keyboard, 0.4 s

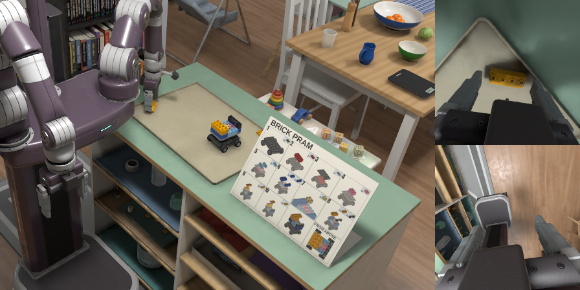R -280 1015 1007, 0 100 0, -71 0 -71, 94. L -129 1248 1839, 0 100 -1, 17 0 99, 88. Base. Camera 1283, 7 61 79, 99 -11 0

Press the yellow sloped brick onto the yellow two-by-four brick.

L> f4
